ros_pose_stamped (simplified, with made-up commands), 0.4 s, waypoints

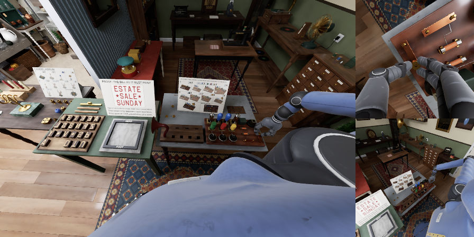R 314 -780 68, 0 0 -100, 82 57 0, 11, tips 0 -18 175, 15 15 177, -15 16 178. Base. Head -20 54. Camera 120 -36 880, 55 -19 -81, -34 -94 -1
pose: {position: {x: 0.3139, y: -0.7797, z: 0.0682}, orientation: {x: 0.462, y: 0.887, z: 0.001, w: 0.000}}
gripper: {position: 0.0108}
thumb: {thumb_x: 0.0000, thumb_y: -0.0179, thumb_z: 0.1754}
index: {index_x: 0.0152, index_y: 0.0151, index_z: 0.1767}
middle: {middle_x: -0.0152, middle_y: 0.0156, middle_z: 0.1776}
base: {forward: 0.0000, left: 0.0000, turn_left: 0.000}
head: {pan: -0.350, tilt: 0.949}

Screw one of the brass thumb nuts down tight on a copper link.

pose: {position: {x: 0.3135, y: -0.7794, z: 0.0661}, orientation: {x: 0.557, y: 0.831, z: 0.002, w: 0.000}}
gripper: {position: 0.0002}
thumb: {thumb_x: 0.0000, thumb_y: 0.0010, thumb_z: 0.1671}
index: {index_x: 0.0152, index_y: 0.0033, index_z: 0.1724}
middle: {middle_x: -0.0152, middle_y: 0.0000, middle_z: 0.1712}
base: {forward: 0.0001, left: 0.0000, turn_left: 0.001}
